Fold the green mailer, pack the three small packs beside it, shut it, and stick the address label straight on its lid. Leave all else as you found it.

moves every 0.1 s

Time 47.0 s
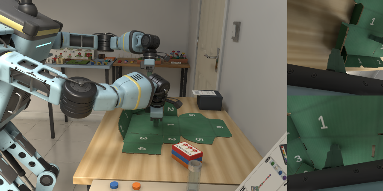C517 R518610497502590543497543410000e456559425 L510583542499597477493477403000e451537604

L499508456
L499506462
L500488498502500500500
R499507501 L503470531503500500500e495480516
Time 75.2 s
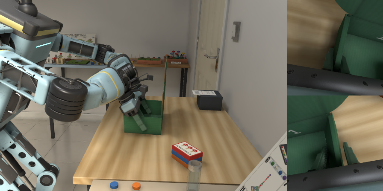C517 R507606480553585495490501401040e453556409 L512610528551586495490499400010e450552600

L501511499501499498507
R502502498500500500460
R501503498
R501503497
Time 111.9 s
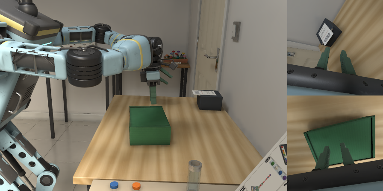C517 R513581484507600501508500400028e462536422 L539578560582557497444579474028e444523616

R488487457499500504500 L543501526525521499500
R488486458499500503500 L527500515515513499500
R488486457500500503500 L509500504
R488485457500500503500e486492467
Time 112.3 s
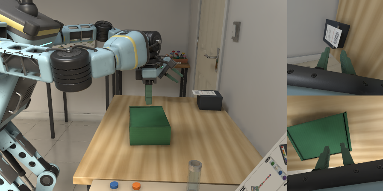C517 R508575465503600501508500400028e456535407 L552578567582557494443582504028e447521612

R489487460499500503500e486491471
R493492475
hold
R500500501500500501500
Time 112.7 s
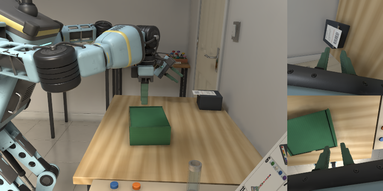C517 R505571453500600500508500400028e452532399 L551578567582557494443582504028e447521612

hold
hold
hold
hold
L499501500
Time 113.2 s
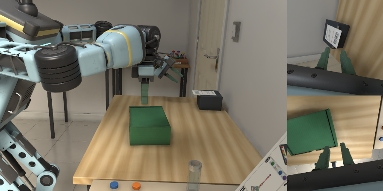C517 R505571454500600500508500400028e452533399 L551578566582557494443582504028e447521612

hold
hold
hold
L508509499500500493500
L516518498500500487500
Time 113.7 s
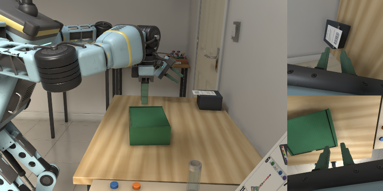C517 R505571454500600500508500400028e452532399 L553579566584554494447584504028e447524612

L519524498499500485500
L519521497499501484500
L518519497499501486500
L518516498499500488500
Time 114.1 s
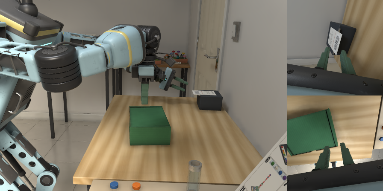C517 R505571454500600500508500400028e452533399 L561588565594534493466594503028e448542608

L520513498500500492500
L520510499500500495500
L518505499
L513503499
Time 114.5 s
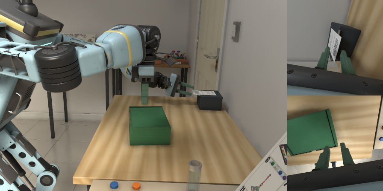C517 R505571454500600500508500400028e452533399 L569593564596526493474597502028e450552599

L507500499
L502500500
hold
hold
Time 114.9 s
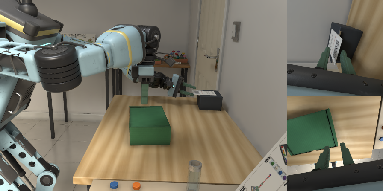C517 R505571454500600500508500400028e452533399 L571593564596526493474597502028e451552596

L500500500500500500472
hold
hold
hold
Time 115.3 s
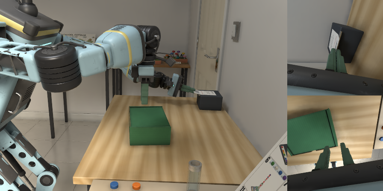C517 R505571454500600500508500400028e452533399 L571592564596525493475597502000e451552596

hold
hold
L500496500
L500484500e502483506
L495470500500501500500e500473516
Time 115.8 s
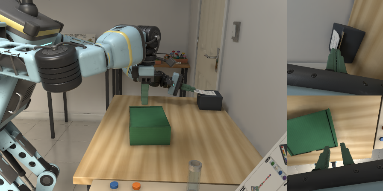C517 R505571454500600500508500400028e452533399 L572589564596526493474597502000e452549597

L484464501500502500500
L473468498500506500500
L462477490500513500500
L456487477500520500500
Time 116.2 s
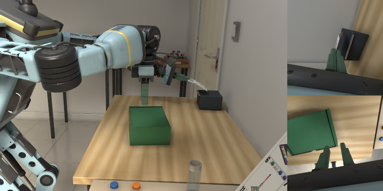C517 R505571454500600500508500400028e452533399 L560576562595526483475597504000e446539612

L455492462500525500500
L456496452500527500500
L455497450501528500500
L454498450501528500500
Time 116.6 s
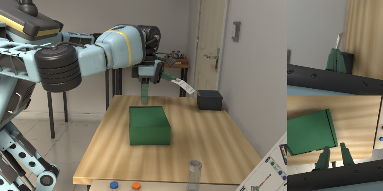C517 R505571454500600500508500400028e452533399 L540574544582526448478597514000e439537622

L453497451500528500500
L457500447500528500500
L466504439500528500500
L473508434500528501500
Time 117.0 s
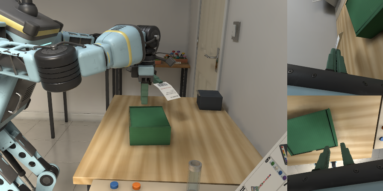C517 R505571454500600500508500400028e452533399 L522574521554526420486597522000e441539619

L474509433500528501500
L475508435500527500500
R500500500 L474508437500527500500
L479506451500521500500
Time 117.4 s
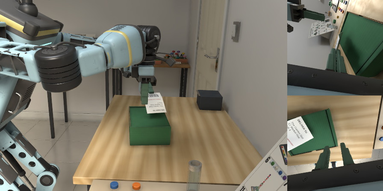C517 R505571454500600500508500400028e452533399 L510577492517526405496597526000e452543601

L490503477500510500500
L498501496
hold
hold
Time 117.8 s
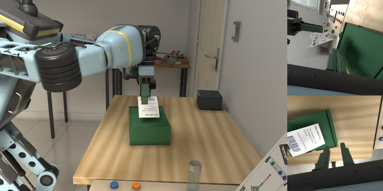C517 R505571454500600500508500400028e452533399 L507578486508526404498597526000e454544595

hold
hold
L501500501
hold
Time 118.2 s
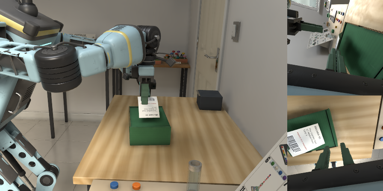C517 R505571454500600500508500400028e452533399 L508578486508526404498597526000e454544596

hold
hold
R501501501 L500509500
R502503503 L500517500
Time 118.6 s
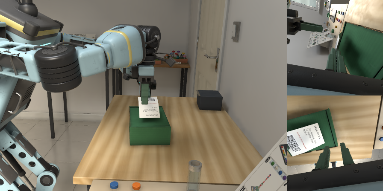C517 R505571454500600500508500400028e452533399 L508579486508526404498597526000e453545595

R504507507 L500514500
R505510510 L500506500
R506512511 L500503501
R506512511 L500503501
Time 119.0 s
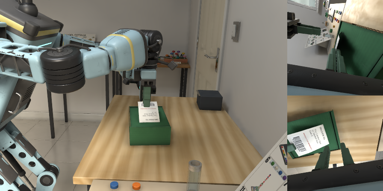C517 R507575458499600500508500400028e454534403 L508583487508526404498597526000e453548595

R506512511 L500503501
R506512512500499499500 L500503501
R505511512 L500503501
R503510513 L500504501
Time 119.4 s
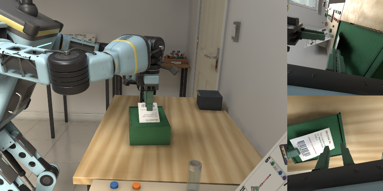C517 R510580463500600500509500400028e456537407 L508585487508526404498597526000e453549595

R502510514 L499505502
R500510515 L499505502
R499509515 L500505502
R498509515 L500506502
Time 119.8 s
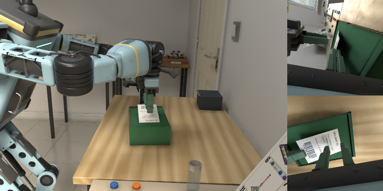C517 R510584469500600500509500400028e458539412 L508587488508526404498597526000e452551595

R499511513 L500507502
R499514512 L500507503
R499520509 L500506501
R499525507e500509505 L500505500
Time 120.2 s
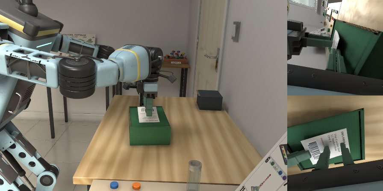C517 R509591475500600500508500400028e459542416 L508590489508526404498597526000e452553595

R500518504 L500503499
hold
hold
L501500500500500500500
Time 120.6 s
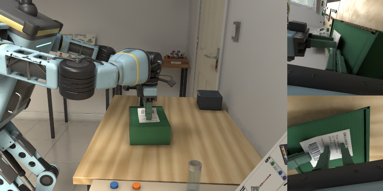C517 R509594475501600500508500400027e459543416 L508591489509527404499596527002e452553594

hold
hold
hold
L501499500499500501511
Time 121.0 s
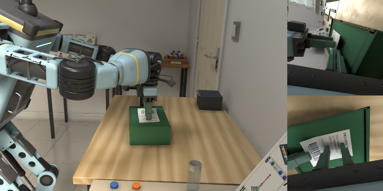C517 R509594475501600501508500400027e459543416 L508591489509527404499596527001e452553594

hold
L501501500
hold
hold
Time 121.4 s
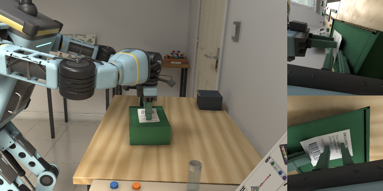C517 R509594475501600500508500400027e459543416 L508591489508527404498596527012e452553594

L500499500
L500497501
L499496505499501501500
L499497511
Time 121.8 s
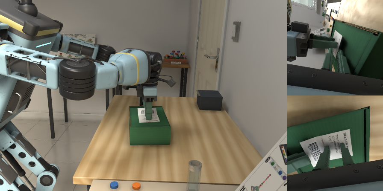C517 R509594475501600500508500400027e459543416 L507590489508526404498597526012e451552595

L500498516500500500500
R500506500 L500498520
R500499501 L499492528
R500491505 L497485535
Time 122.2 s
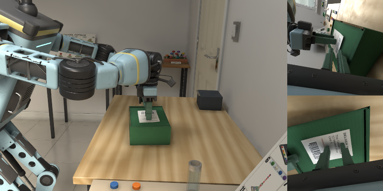C517 R509594476500600500508500400028e459543416 L507588499508526404498597526012e449551603

R499488518 L496480537
R497493531 L496478537
R497503527 L496477536
R499509512 L497476534
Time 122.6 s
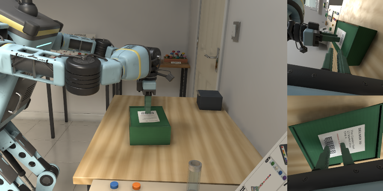C517 R508591486500600500508500400028e461542424 L505578515508526404498597526012e443544616

R500511502 L498483522
R500510500
R500507501
R500507500
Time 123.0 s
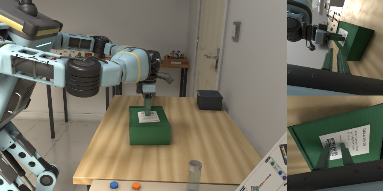C517 R508594486501600500508500400028e461544425 L505574521508526404498597526012e440541619

L501501500
hold
R500506500500500501532 L501500500500500500540
R500497500 L501500500500500500540
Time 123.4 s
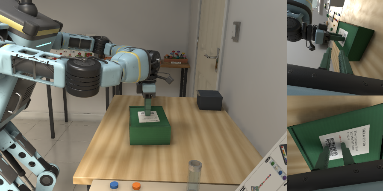C517 R508594486501600500508500400038e461544425 L505574521508526404498597526027e441541619

R500485498 L501500501500500500540
R501470486e500482488 L500495505
R502463471 L499487510
R501462463 L498484511
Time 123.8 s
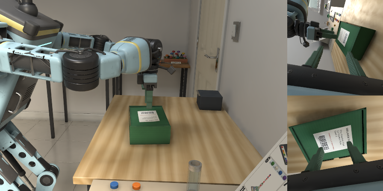C517 R509581478500600500508500400060e461538420 L505570524508526404498597526060e440540621

R499464461 L499486511
R494470459 L500489509
R489473456e485484463 L500491507e498491504
R487476455e482479462 L499492504
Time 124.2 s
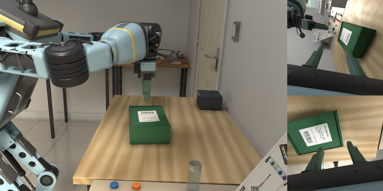C517 R506567459500600500508500400060e456531405 L505565527508526404498597526060e438536624

R487477456e480482464 L499493504
R491484470 L500495503
hold
hold
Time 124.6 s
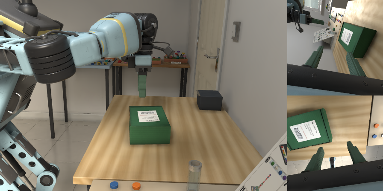C517 R503562449500600500508500400060e450526395 L504564528508526404498597526060e437535624

L500501501
hold
hold
R500500499
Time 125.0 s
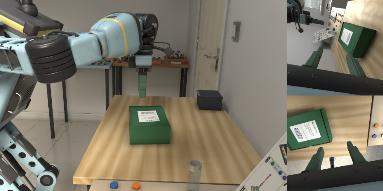C517 R503562449500600500508500400060e450526395 L504564528508526404498597526060e437535624

R500501499
hold
hold
hold
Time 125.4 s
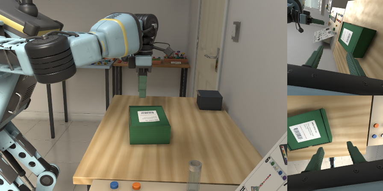C517 R503562449500600500508500400060e450526395 L504564528508526404498597526060e437535624

hold
hold
hold
hold
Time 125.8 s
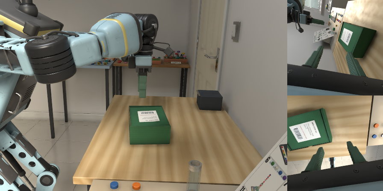C517 R503562449500600500508500400060e450526395 L504564528508526404498597526060e437535624

hold
hold
hold
hold
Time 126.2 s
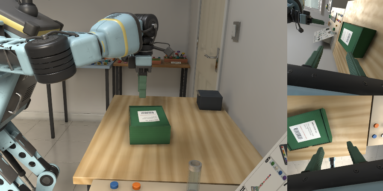C517 R503562449500600500508500400060e450526395 L504564528508526404498597526060e437535624

done
